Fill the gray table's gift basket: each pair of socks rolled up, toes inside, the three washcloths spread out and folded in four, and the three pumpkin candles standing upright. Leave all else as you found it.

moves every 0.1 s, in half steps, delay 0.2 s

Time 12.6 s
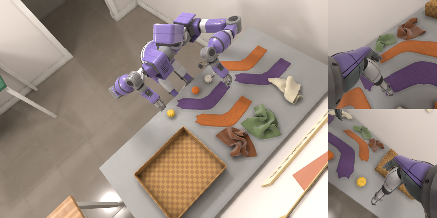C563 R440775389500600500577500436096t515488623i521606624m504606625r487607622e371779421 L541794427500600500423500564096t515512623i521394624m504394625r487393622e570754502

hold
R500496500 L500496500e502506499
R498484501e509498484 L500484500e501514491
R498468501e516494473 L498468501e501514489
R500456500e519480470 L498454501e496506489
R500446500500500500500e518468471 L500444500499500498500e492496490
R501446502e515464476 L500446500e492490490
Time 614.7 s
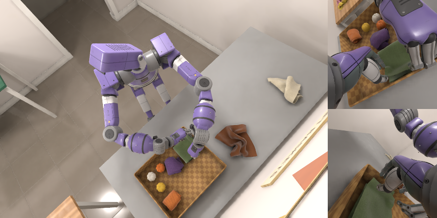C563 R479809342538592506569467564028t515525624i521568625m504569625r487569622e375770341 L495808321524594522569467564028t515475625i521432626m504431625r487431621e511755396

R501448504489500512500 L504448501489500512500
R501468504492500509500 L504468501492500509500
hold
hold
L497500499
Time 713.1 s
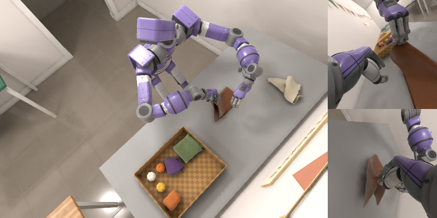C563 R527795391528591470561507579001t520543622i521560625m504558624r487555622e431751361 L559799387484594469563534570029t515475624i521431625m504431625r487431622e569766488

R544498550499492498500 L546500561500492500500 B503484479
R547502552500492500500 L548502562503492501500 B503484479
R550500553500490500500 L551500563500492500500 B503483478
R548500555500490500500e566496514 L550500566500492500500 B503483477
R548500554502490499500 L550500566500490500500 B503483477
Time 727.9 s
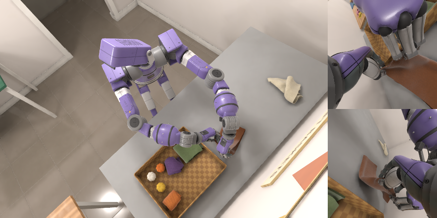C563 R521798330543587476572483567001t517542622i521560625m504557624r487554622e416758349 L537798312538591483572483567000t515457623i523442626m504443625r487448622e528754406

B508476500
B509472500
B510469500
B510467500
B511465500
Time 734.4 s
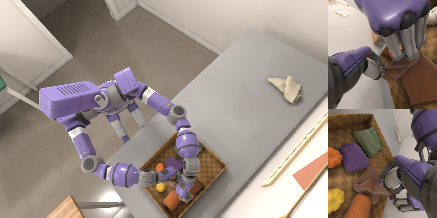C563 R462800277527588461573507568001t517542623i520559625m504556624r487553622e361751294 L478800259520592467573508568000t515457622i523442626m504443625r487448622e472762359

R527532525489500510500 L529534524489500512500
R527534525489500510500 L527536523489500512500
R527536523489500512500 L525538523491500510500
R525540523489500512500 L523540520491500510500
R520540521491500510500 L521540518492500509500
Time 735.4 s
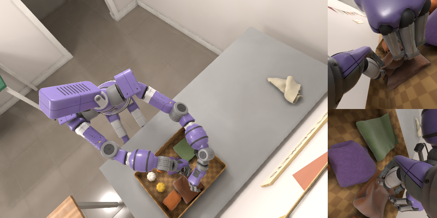C563 R473818287513584448570530565001t517541623i520559625m504556624r487553622e382756312 L489818269504588453570531564000t515457622i523441626m504443625r487448622e473776369

L503506501
L500502500
hold
hold
R502500506 L504502505
R506502511i500487495 L508502512t503484493i498515495
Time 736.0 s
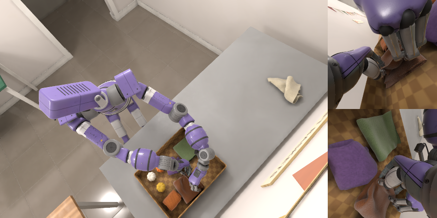C563 R473820288512584447570531565001t517541623i520559625m504556624r487553622e384758315 L489820269504588453570531564000t515457622i523441626m504443625r487448622e472777369

R506502511501500497500t500515494i500488496 L508500512t502487495i498512496m500505498
R504500507503500497500t500514495 L505500509504498499500t502489496i498511496
R501500502505500496500t499509497i500491497m500498500r500501500 L501500502505498496500t502493498i498509497m500503499r500499500
R501500502505500496500t498500500i500497499m500502501r500505500 L500500500504500494500t501501500i499503498m501500499r500495500
R501500502504500494500t498492501i500501499m500505501r500508500 L502498499504500494500t501509501i499498499m501497500r500491500
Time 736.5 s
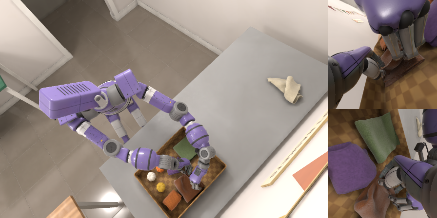C563 R475820290513584448570529565001t517541623i520559626m504556624r487553622e384758315 L491821271505589454570529566000t514458623i522442626m503443625r487448622e473777371

R503498501504500494500i500501500m500504501r500506500 L503498501504500494500t501508501i500499499m500498500r500494500
R502500499504500494500t499490501i501505500m500506501r500507500 L500500500505500496500t501511501i500495500m500494500r500493500
R500500500506500494500t500495500i501503500m500502500r500503500 L501500502505500496500t500505501i500497501m500497501r500497500
R501498502508500493500t500495500i500505500m500505500r500505500 L503498501506500494500t500505500i500495500m500495500r500494500
R505496503508500491500t500499500i500502500m500502500r500502500 L506496504508500491500t500502500i500497500r500497500
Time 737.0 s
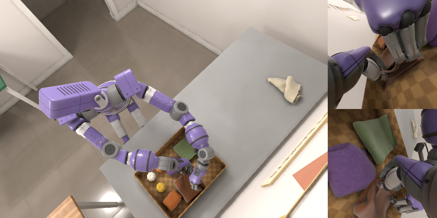C563 R475820290517586452571523566016t515531624i521562625m504562625r487562622e382759313 L491821272509590458571523567016t515469624i521438625m504438625r487438622e474776371

R509494508509500489500t500496500i500505500m500505500r500505500 L507494508511500488500t500504500i500495500m500495500r500495500
R510492509513500487500t500497500i500502500m500502500r500503500 L510492509513500487500t500502500i500497500m500498500r500498500
R509482508513500487500t500496500i500504500m500504500r500504500 L506482506513500487500t500504500i500497500m500497500r500497500
R506474504511500488500 L506472504511500488500t500502500e513470500
R505464503509500490500t500498500r500502500 L506464504509500490500t500502500i500498500m500498500r500498500
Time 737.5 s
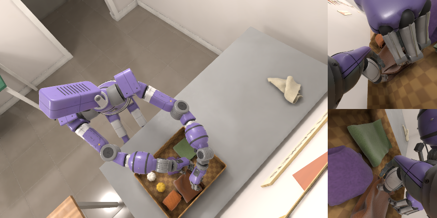C563 R477819292525588459573510568026t515526624i521567625m504567625r487568622e379761310 L493819274518592466573511568026t515473624i521433625m504433625r487432622e475773371

R504460501509500490500i500501500 L503460503509500490500
R502456499509500490500 L500454500509502490500t500501500m500499500
R497452499509500490500 L500450500509500490500
R495446497509500490500 L497446499509500490500
R496444499509500490500 L498446501509500490500
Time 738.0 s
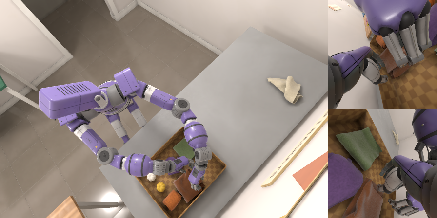C563 R478809293533588467573498568030t515524624i521570625m504570625r487570622e376760306 L494809274527593474573498568030t515476624i521430625m504430625r487430622e477766370

R495446497509500490500e476482479 L497446499509500490500
R495452497509500490500e480478479 L497450499508500491500
R497468499 L497466499504500494500
R498490501501500497500
R501500502
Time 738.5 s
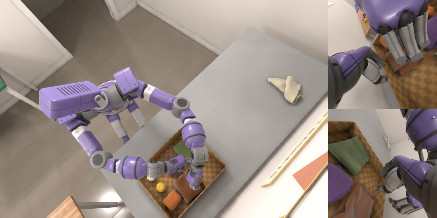C563 R477795292541588474573486567030t515524624i521570625m504570625r487570622e370755300 L494795275534592481572487568031t515476624i521430625m504430625r487430622e478758368

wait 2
L500500500
B500501500
B500502501
B499505502
B499507503
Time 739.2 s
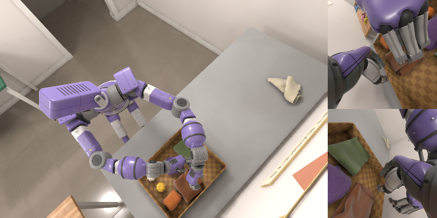C563 R477795293541587474573486567030t515524624i521570625m504570625r487570622e370755300 L494795275535592481572487568031t515476624i521430625m504430625r487430622e478757367

B499510504
B499513506
B499515507
B498517508
B498519509
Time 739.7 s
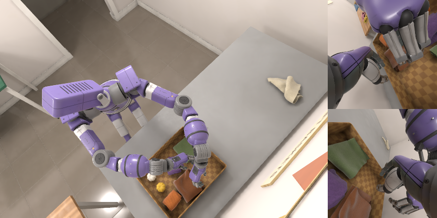C563 R482795296541587474572486568030t515524624i521570625m504570625r487570622e374755302 L499795279535592482572487569031t515476624i521430625m504430625r487430622e482757371

B498521510
B498524511
B497527511
B497528512
B497530513
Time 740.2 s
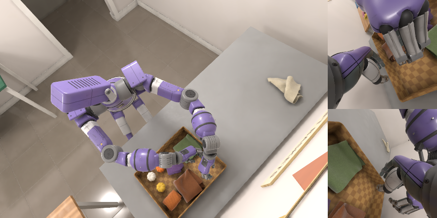C563 R494795306542587476570486570030t515524624i521570625m504570625r487570622e387755308 L512795289535592483569487571031t515476624i521430625m504430625r487430622e492757381

B496532515
B496533515
B496535516
B496536516
B496538517
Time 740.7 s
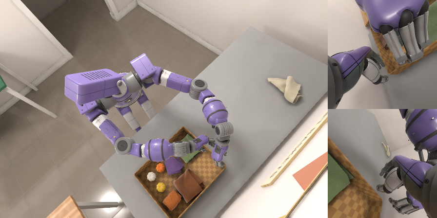C563 R512795321543587478566486574030t515524624i521570625m504570625r487570622e404755318 L531795305536592485566487574031t515476624i521430625m504430625r487430622e506757396

B496538517
B496539518
B496540518
B495542519
B495542518
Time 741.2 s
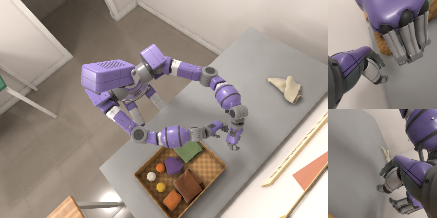C563 R533795341544587481561486578030t515524624i521570625m504570625r487570622e426755332 L553795326537592487561487578031t515476624i521430625m504430625r487430622e522757415

B495542519
B495542519
B495543519
B496542519
B496541519
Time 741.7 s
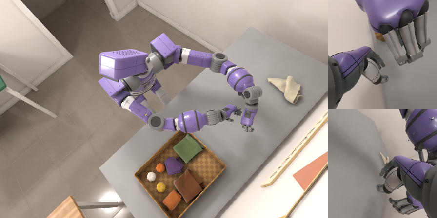C563 R555795365546587484556486582030t515524624i521570625m504570625r487570622e448755348 L576795351538592489556487582031t515476624i521430625m504430625r487430622e539757438

B496541519
B495542518
B495541518
B495539518
B496538518
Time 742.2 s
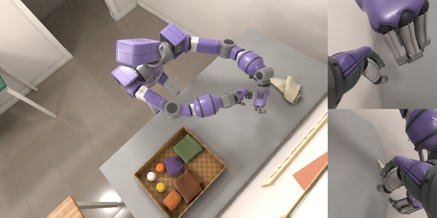C563 R575795390547587487550486585030t515524624i521570625m504570625r487570622e470755366 L597795378538592492550487586031t515476624i521430625m504430625r487430622e555757462

B496537516
B496536515
B496535515
B497532515
B497531515
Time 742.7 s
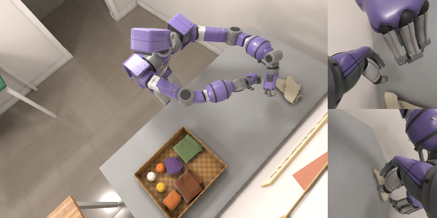C563 R592795414547587490545486588030t515524624i521570625m504570625r487570622e489755384 L614795403539592494545487589031t515476624i521430625m504430625r487430622e567757485

B497530514
B497527512
B497525511
B498523510
B498521509
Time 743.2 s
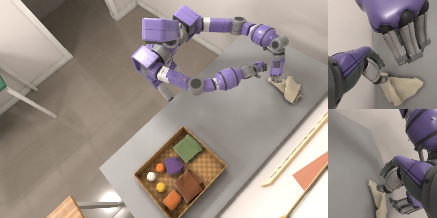C563 R605795435548587492541486590030t515524624i521570625m504570625r487570622e503755399 L628795425539592496540487591031t515476624i521430625m504430625r487430622e576757504

B498519508
B498516508
B499514507
B499512505
B499510504
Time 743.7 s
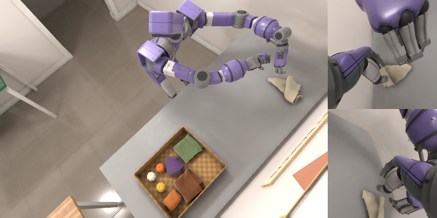C563 R613795448548587494538486592030t515524624i521570625m504570625r487570622e512755409 L636795439539592498537487592031t515476624i521430625m504430625r487430622e582757516

B499507503
hold
hold
hold
hold
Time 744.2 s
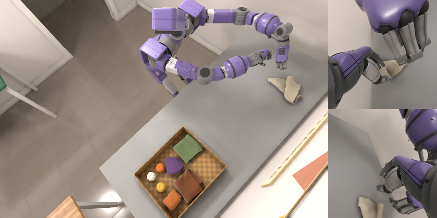C563 R616795454548587494536486592030t515524624i521570625m504570625r487570622e515755414 L639795446539592498536487592031t515476624i521430625m504430625r487430622e584757522

hold
R496498495503504501500t500503500i500497500m500496500r500496500 Lt500503500i500497500m500497500r500497500
R489496485503508501500i500498500m500499500 L501500502499498503500
R478494472505516503500t501510498i500495499m500497499 L499500504497496505500m500498500
R469492464510522505500t500501500i500499500m500499500 L498500507496494506500
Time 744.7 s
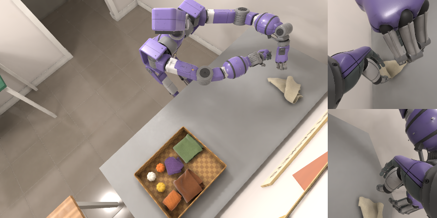C563 R615795454548588494537486592029t515525624i521569625m504569625r487569622e515755413 L639795445539592498536487592032t515477624i521430625m504429625r487429622e584757521

R461490454515528506500t501506498i500496499m500497499 L498500507496492506500
R457488449515532508500t500497501i500500501m500499500e453478436 L499500509496490508500
R454488444515534508500t500502500i500498500e452472438 L499498509494490508500
R454488444516534509500t499496502i500501501e452470445 L499498509494490508500
R454488444518534509500t500498501i500501500e449474448 L499500509495490510500
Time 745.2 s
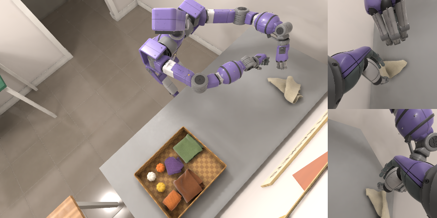C563 R607793443543590493556480580018t516531623i521564625m504565625r487566622e506751399 L638795447534594497531491595036t515479624i521427625m504427625r487427622e584758523

R456486445517534507500 L499500509495490510500
R456488445517534507500t500499500 L498502507494490508500
R457490449520530508500 L495502504494488506500
R460492450523528507500 L492504503494486506500
R463494451527526504500 L488504502496486506500
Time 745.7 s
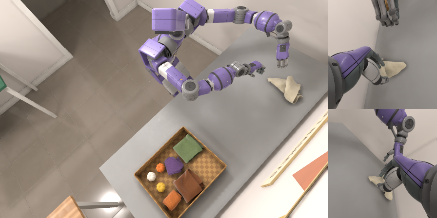C563 R595789429535593494579474556022t515528625i521566625m504565625r487566622e493745385 L637795449527596495522498597036t515479624i521427625m504427625r487427622e584759527

R466494455528522503500 L487506500496484506500
R466494456530522502500e447510474 L487508498496482506500
R467496458532522502500e446510476 L486510496494482506500
R464498457532522502500e442512477 L484508497494482506500
R466496455532522500500 L484506497493482504500
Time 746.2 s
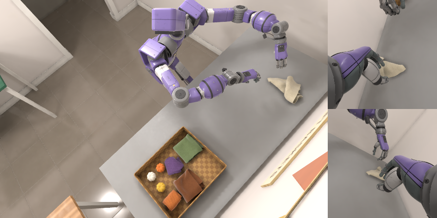C563 R585787417532594509589467530023t515528625i521566625m504565625r487566622e479748377 L635796449523597495508504600036t515479624i521427625m504427625r487427622e583761532

R466496456530522501500 L485508499495482504500
R466496456530522502500 L484508497496482506500
R465498459530520502500 L487508498496484506500
R464498457532522500500 L486508496494482506500
R465498459532522500500 L484508497494482506500
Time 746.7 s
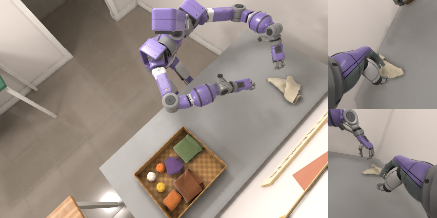C563 R576786407535589529593463501023t515528625i521566625m504565625r487566622e465752373 L630798448519598493492509599036t515479624i521427625m504427625r487427622e582762537

R464496457532522502500 L484508497496482506500
R464498457530522502500e450500496 L485508499495482504500
R464496457532522500500 L484508497495482504500
R465496459532520500500 L484508497496482506500
R464498457532522502500 L485508499496482506500
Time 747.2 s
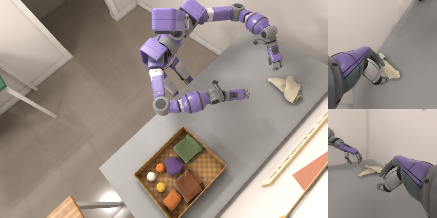C563 R566785395543578546590468470023t515528625i521566625m504565625r487566622e448754371 L626800447516598491474513596036t515479624i521427625m504427625r487427622e580764541

R465498459530522502500 L487508498493482504500
R465498459530522502500 L487510498493482504500
R465498459532522500500 L484508497496482506500
R465498459530522501500 L484506497496484506500
R465498459530520501500 L486508496496484506500
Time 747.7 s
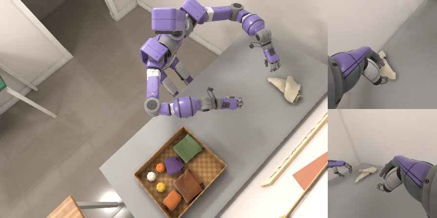C563 R558784386551565556583480448023t515528625i521566625m504565625r487566622e439755371 L623803447513598488459516590036t515479624i521427625m504427625r487427622e579766543

R467498465528518501500 L489506498495484504500
R473500471523516501500 L489506498495486504500e499500504
R480500479517512501500 L491504499497490503500
R489500485511508501500 L496502499499494503500
hold
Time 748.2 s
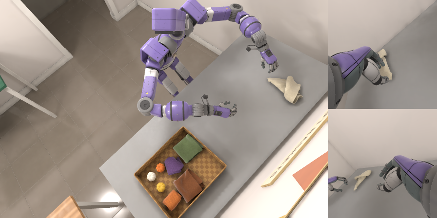C563 R550783376561550561572496431023t515528625i521566625m504565625r487566622e429755373 L619804446510598486446517582036t515479624i521427625m504427625r487427622e578767544

R499500496 L498502501
hold
hold
L512520492503492501500t500501500r500499500
L526542483505482503500i500499500m500499500
